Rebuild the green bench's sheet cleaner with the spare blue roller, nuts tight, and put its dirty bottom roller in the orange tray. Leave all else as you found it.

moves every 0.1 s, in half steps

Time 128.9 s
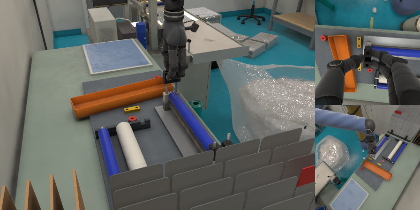C533 R511601458497600505531505405014t500482675i515519677m485519677e583483529

R496436498
R471468491
R445502486
R423532482
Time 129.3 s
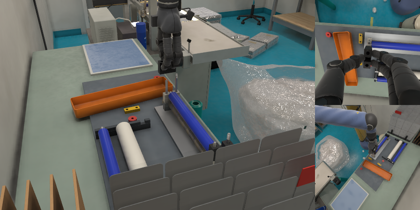C533 R507591457498600505531505405014t500482675i515519677m485519677e580481526

R418552481
R429572485
R449586489e451516449
R471598493e460522456
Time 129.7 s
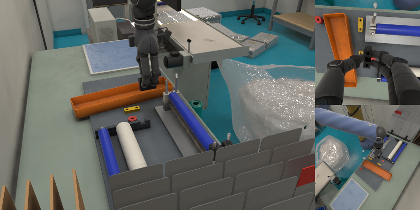C533 R490608453499600505531505405014t500482675i515519677m485519677e568484514

R486600497e472530465
R498592500e481532474
R502574500
R504550500500500502500
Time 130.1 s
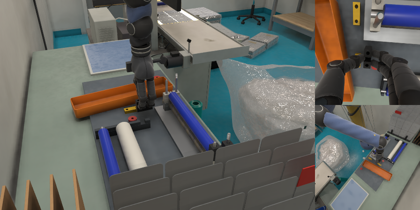C533 R487627453499600505531505405014t500482675i515519677m485519677e563489508

R506526501
R504508500
hold
hold
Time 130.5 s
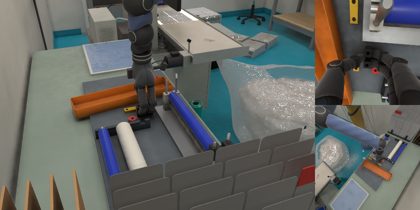C533 R487631453498600505531506405014t500482675i515519677m485519677e563491507

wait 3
R504496500
hold
R504496500
hold
hold
Rt500509497i500493498m500493498
R504498500t500503499i500498499m500497499
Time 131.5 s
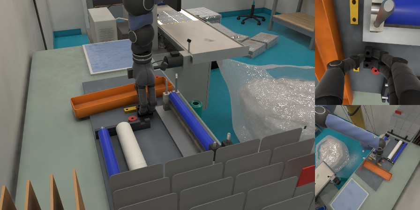C533 R487631453498600505531506405015t500481676i515519677m485519677e563491507

Rt500499500i500501500m500501500
Rt500498500i500502500m500502500
Rt500497500i500503500m500503500
Rt500496500i500504500m500504500
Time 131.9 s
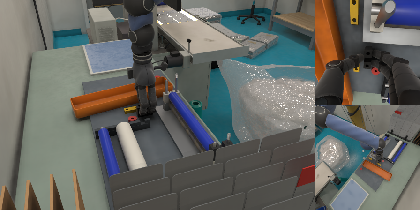C533 R488631453498600505531506405021t500479676i515522677m485522678e563491507

Rt500493500i500506500m500506500
R502492498
R502470496t500496500
R505446494t500498501
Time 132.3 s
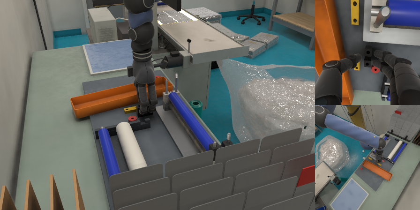C533 R488629453498600505531506405032t500473676i515527677m485527678e563490508

R512428485
R523426468
R541438440e493482493
R555458417i500500501e488486485
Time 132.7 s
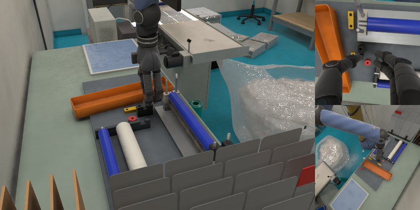C533 R493614444498600505531505405033t500471677i515527678m485527678e565486511

R562466406e482492478
R564468404e477494471
R564468404
R564466404
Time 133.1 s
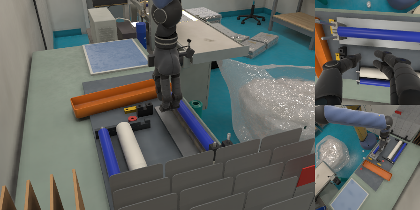C533 R505609427497600505531506405033t500471677i515527678m485527678e561484506

R566468406
R564468406
R564468406
R564468406
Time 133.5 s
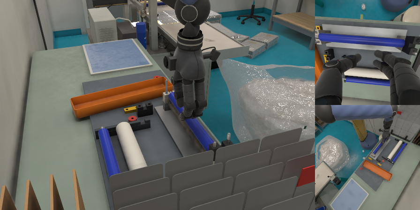C533 R520602404497600505531506405033t500471677i515527678m485527678e556484497

R564470406500500498500
R564468408
R564470406
R560478412e456388399
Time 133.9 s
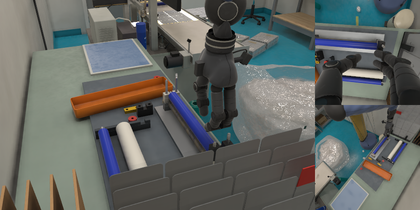C533 R531596387498600505531506405033t500471677i515527678m485527678e548483484

R547510433e463396410
R537536450e472436427
R523560474e484504458
R506568497e493534487
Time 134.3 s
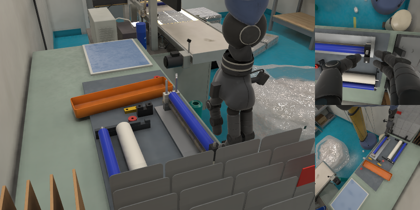C533 R538603376498600506531507405033t500471677i515527678m485527678e542473468

R499552506e498532498
R502528504
hold
R504498498
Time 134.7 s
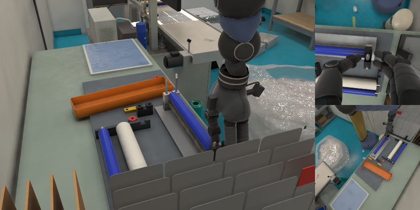C533 R538611377498600505531506405033t500471677i515527678m485527678e541477468

hold
hold
R502496498t500505500i500495500m500497501
R502496496500500502500t500512500i500488500m500489501
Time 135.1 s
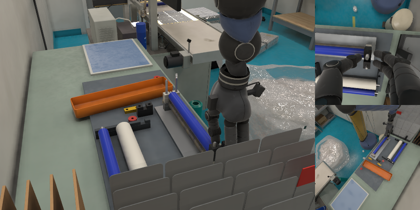C533 R538611377498600505531506405028t500474677i515525679m485526678e541477468

Rt500505500i500496500m500496500
Rt500505498i500495498m500496498
Rt500510496i500492497m500493497
Rt500515494i500488496m500489496
Ri500488496m500490497
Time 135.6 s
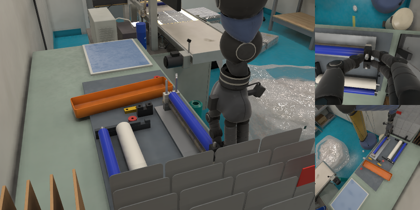C533 R538611377498600505531506405015t500481676i515519678m485519677e541477467

hold
hold
R502494498
R504474498
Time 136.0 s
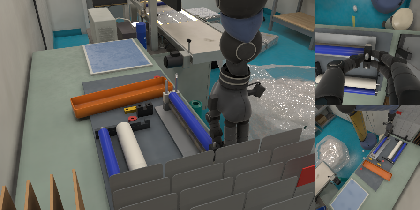C533 R538611377498600505531506405014t500481676i515518677m485518677e541477467

R504450498
R504430500
R504420500
R502420500e509460513
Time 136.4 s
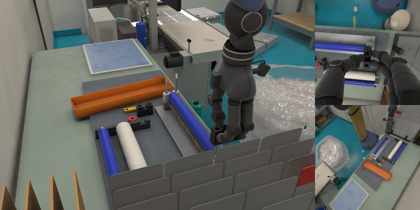C533 R538599377497600505531505405014t500481676i515518677m485518677e543471471

R496432504502496498500
R472458519502484498500
R448488537502470500500
R426510553500460500500
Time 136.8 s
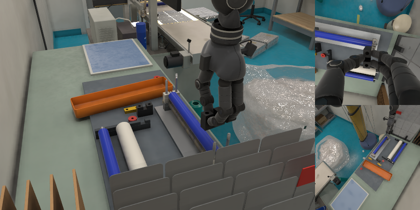C533 R530590382497600505545506411014t500481676i515518677m485518677e545466476

R417526560500454500500e519508546
R413532563500452502500
R415530561500452502500
R417530562500452502500
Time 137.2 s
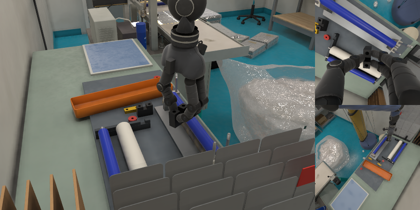C533 R511597396497600503573505432014t500481676i515517677m485518677e549468484

R415530561500452502500e510512521
R413530561500454504500e507506513
R413530561502452504500
R415528561502452504500
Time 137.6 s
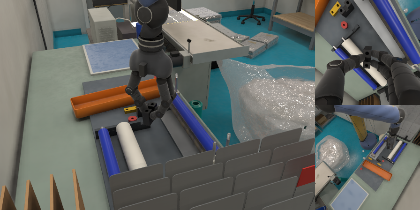C533 R492605409495600502592505462014t500481676i515517677m485518677e550470487

R413528561500452502500
R413530561500452502500e496534498
R415532561500452502500
R415532563500452504500
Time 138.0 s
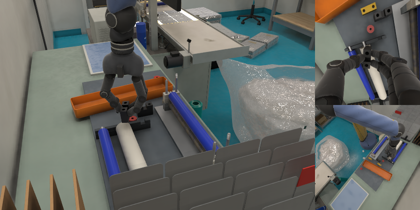C533 R473612423496600500600504497014t500481676i515517677m485518677e550475487

R413532559500452504500
R418538556500456504500e483542468
R426546553502460502500e478552457
R450556537502472502500e481550456
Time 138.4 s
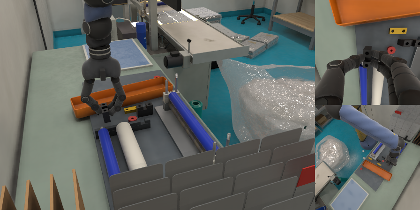C533 R456622435496600498596505528014t500481676i515517677m485518677e547481481

R476558516500486504500e483544466
R494542503500494504500
R502524498
hold
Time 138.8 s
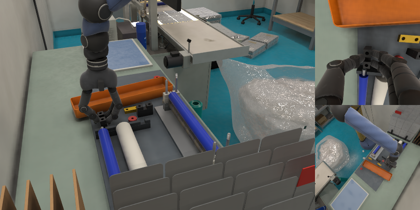C533 R454630436495600498595505532014t500481676i515517677m485518677e545487477

R506500499
hold
hold
R502498498t500510497i500493498m500493498
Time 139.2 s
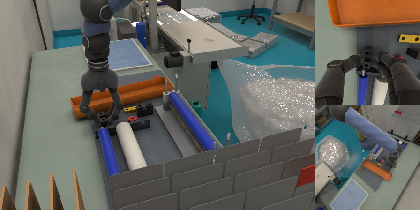C533 R454630436494600498595506532014t500481676i515517677m485518677e545487477

R502498498t500503499i500498499m500498499
Rt500499500i500501500m500501500
Rt500498500i500502500m500502500
Rt500497500i500503500m500503500
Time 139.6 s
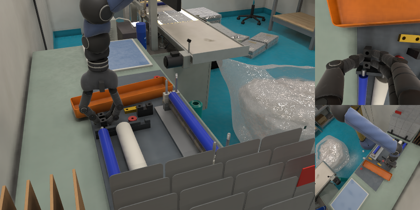C533 R454631436494600498595506532018t500479676i515520678m485520677e545487477

Rt500496500i500504500m500504500
Rt500490500i500510500m500510500
R502492500t500491500i500509500m500509500
R504472500t500493500i500507500m500506501
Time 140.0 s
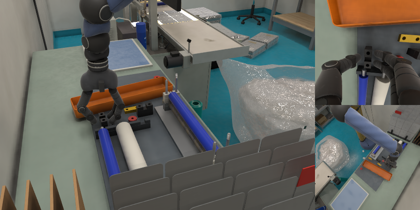C533 R454630436494600498595506532037t500470676i515529678m485529677e545487477

R510448501m500503501
R528432497
R549434489
R576446482502500498500
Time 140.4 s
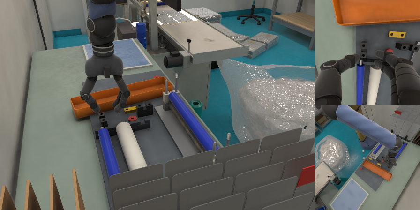C533 R459619435494600498595507531041t500468676i515531678m485531678e549481485

R599462474502500496500
R610474469
R612480470501500494500e522488537
R612480470
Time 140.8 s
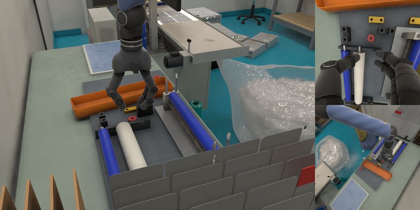C533 R483612428495600499595505532041t500468676i515531678m485531678e555477497

R614480468501500494500
R614480470
R616482470501500494500
R616486468e516498522
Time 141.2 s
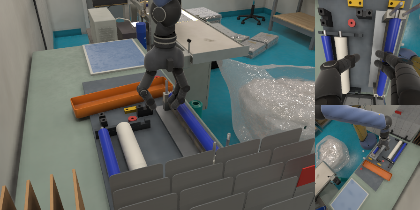C533 R507608422497600500595503531041t500468676i515531678m485531678e561476505

R612494470501500494500e510498515
R593510474
R571530479
R539550488
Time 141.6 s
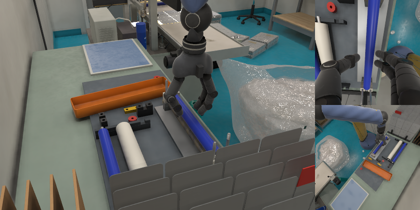C533 R524612417499600500595501531041t500468676i515531678m485531678e562477506

R517558496
R504546498
R502526500
R504508500
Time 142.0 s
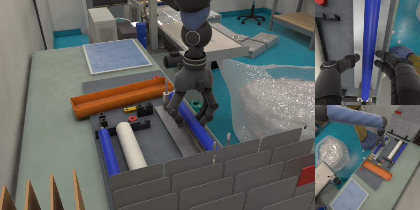C533 R524622418500600500595500531041t500468676i515531678m485531678e560481504

R504500500500500500500
hold
hold
R504496498t500503500i500496500m500496500
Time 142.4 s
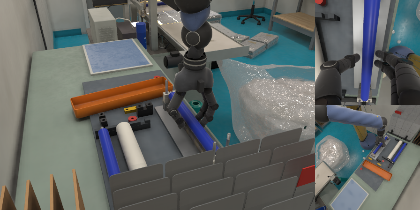C533 R525622418500600500595500531041t500468676i515531678m485531678e560481504

R506496499t500510500i500490500m500490500
R506496499t500505499i500496499m500495499
Rt500501500i500498500m500498500
Rt500503499i500498499m500497499
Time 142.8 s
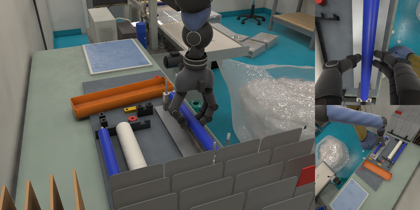C533 R525622417500600500595500531030t500473676i515525677m485525678e560481504

Rt500513496i500490498m500490497
Rt500522492i500484495m500483494
Rt500524491i500483494m500482494
hold
R504492498i500483494
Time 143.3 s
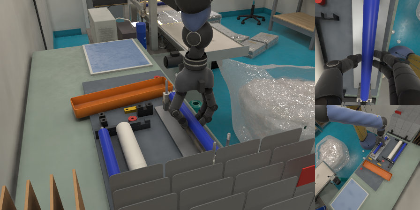C533 R525622417500600500595500531025t500475676i515523677m485523677e560481504

R504474498
R502448498e509478511
R502418498
R499400494500500502500
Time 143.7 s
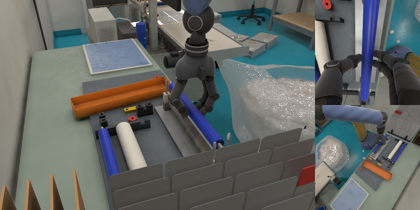C533 R525610417499600500595501531025t500475676i515523677m485523677e562477506

R486412480497500506500
R472440465497500510500
R453484447496500516500e477490469
R441520433494500521500
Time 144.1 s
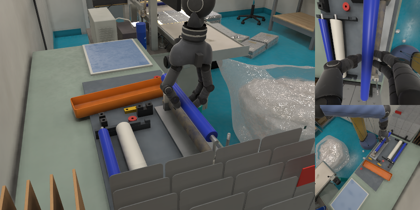C533 R517601409490599497594510531025t500475676i515523677m485523677e561473505

R439542431494500523500
R444552436494500523500
R448560440492500523500e472532459
R455566449492500521500e474534461
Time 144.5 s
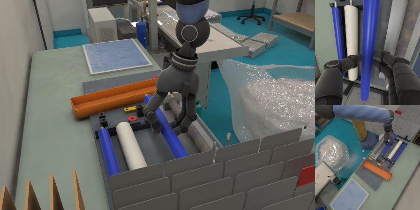C533 R504614396475597492592526530025t500475676i515523677m485523677e554478494

R471564467494500515500
R488556483
R499538494
R504522498
